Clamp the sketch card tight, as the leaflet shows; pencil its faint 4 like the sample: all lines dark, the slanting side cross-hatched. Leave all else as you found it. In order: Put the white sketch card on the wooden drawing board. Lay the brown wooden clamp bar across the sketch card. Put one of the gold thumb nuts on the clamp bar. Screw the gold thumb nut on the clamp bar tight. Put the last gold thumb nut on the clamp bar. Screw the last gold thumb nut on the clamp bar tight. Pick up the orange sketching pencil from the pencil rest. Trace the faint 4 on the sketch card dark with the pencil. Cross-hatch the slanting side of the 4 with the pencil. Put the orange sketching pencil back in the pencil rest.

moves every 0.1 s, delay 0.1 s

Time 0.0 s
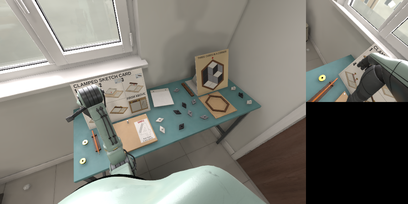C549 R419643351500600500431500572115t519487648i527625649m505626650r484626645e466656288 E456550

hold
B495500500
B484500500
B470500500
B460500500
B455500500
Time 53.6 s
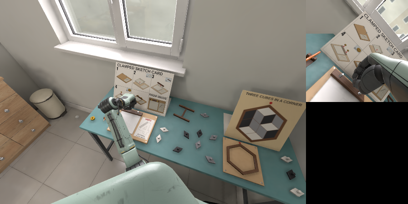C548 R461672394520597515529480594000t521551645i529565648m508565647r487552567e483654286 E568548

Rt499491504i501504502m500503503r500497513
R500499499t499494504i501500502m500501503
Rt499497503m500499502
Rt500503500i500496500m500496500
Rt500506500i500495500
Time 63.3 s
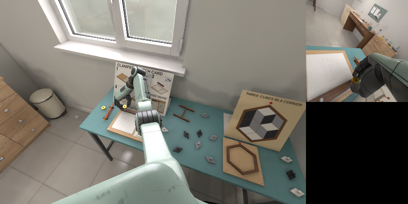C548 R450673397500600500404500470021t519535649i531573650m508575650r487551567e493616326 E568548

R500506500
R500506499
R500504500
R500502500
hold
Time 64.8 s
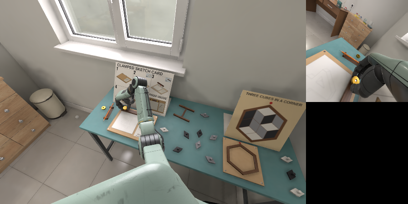C548 R450676397500600500407500537024t518533649i531575650m509577651r487551567e496639309 E568548

R500501500501537500500t501502500i499499500m499497499
R500500500500537500500
R500501500500536500500t501502499i499498499
R500501500500535499500t501502499m500497498
R499500500500535499500
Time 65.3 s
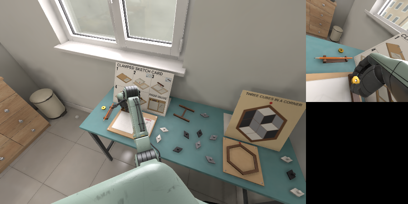C548 R450676397499600500453500588023t519533649i531575650m508576651r487551567e492650296 E568548

R499501500500535499500
R500500499500535499500t501505499r500497512
R500500499500536499500t501510498i500496499m500496499r500497510
R499500500500537499500t502515497i499493498m500493498r500499504
R499500500500537499500t502516496i499492498m500492497r500500497
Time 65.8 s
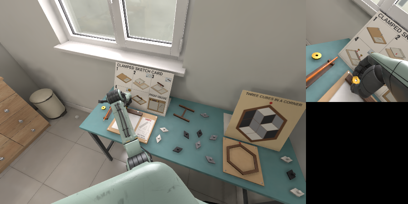C548 R450676398499600500519500598022t519534648i531575650m508576650r487548576e483649294 E568548

R500500500499538499500t502515496
R500500501499538500500t501512497i499494498m500494498r500501497
R499500501499536499500t501510498i499495499m500495499r500501497
R500500500499534499500t501506499i499497499m500497499r500500498
R500500500499529500500t501502500i500499500m500499500r500499501
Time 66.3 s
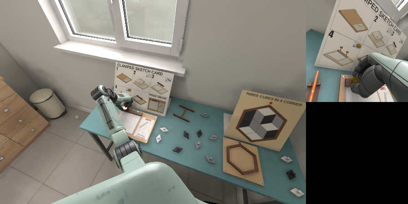C548 R450676398499600501579500561021t518534648i531574650m508575650r487550571e471637303 E568548

R500500500499524500500t501500500i500501500m500500499r500499502
R499500500499522500500
R499500499499515500500t501500500i500502500m500501500r500500501
R500500499500498500500t501499500
R501500498500484500500t500497500i500504500m500502500
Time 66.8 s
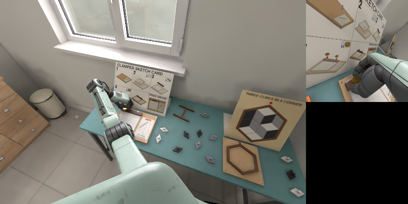C548 R450676398500600500598500521024t519533649i531575650m509578650r487548573e465620313 E568548

R501500498500479500500t500495500i500507500m500506499r500500502
R500500499500475500500t500497500r500500504
R500500499500470500500m500503500r500500505
R501500499500466500500r500500504
R501500500500463500500i499500500
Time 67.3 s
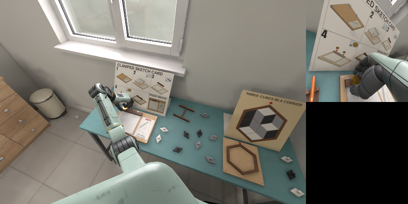C548 R450676397500600500580500560035t519529649i531583650m509583649r487548577e471636303 E568548

R500500500500462500500
R500501500501463500500r500500501
R501501500501464501500
R501500500500464501500
R500500500500463501500
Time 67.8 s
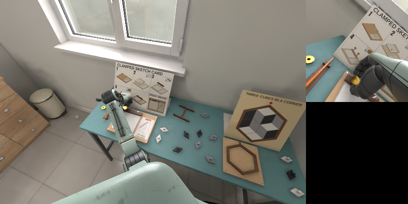C548 R450676397501600500522500598035t519529649i530583650m509583650r487548579e483649294 E568548

R500500500500464501500
R500500500500465501500
R500500500499465501500
R501500500499465501500
R501500501499465501500
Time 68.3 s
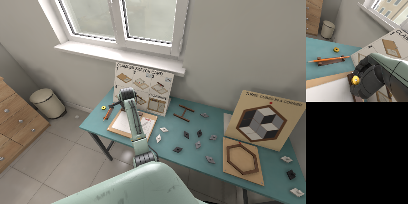C548 R450676397501600501454500589035t519529649i530583650m509583650r487548580e491650296 E568548

R500500501499464501500
R500500500499463501500t501502500i500498500m500499500
R500500500499463501500t501506500i500495500m500495500
R500499500499462501500i500495500
R501499500499466500500t500505500i500495500m500495500
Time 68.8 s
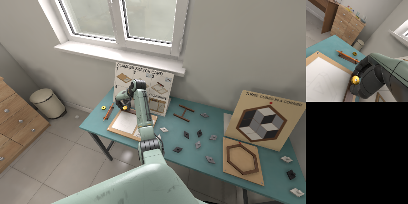C548 R450676398501600501408500538031t519531649i530581650m509581650r487548580e496640308 E568548

R500499500499471500500t500505499i500498499m500499499
R499499500499474500500t501515496i499493498m499495498r500500497
R500499500499492501500t502525491i499489496m499490495r500500496
R500499500499514501500
R499498499500525500500t501524492i499489497m500490497r500500497
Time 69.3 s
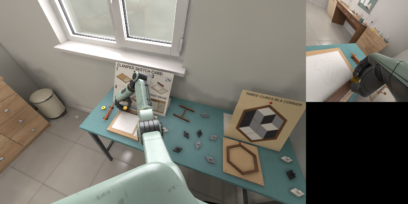C548 R450676397500600500400500492020t521537648i530576649m508576649r487548577e495626320 E568548

R499499499500531500500r500500497
R499499500500536500500t502521493m500491497r500500497
R499499500500538500500t502519494i498491497m500492497r500501497
R499499500500538500500t502516495i498493498m500494498r500501497
R499499500500538500500t501513496i498495498m500495498r500501497
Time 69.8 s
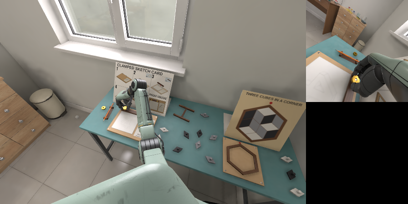C548 R450676397500600500413500550019t519537648i531575649m508576649r487549572e496643306 E568548

R499499500501537500500t501511497i498495499m500496499r500501497
R499499500501536500500i499496499
R499499500500536500500t502512497i499495499r500501498
R499499500500536500500r500502499
R500500500500537499500
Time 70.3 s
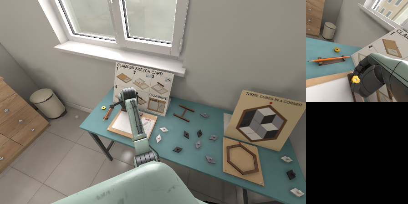C548 R450676397499600500465500594020t519536648i531575650m508576649r487550568e491650295 E568548

R500500500500537499500t502510498i499496499m500496499
R499499500500537499500m500497499
R500499500500538499500
R500500500500538499500t501508498i499496499
R500500500500539499500i499497499m500498499
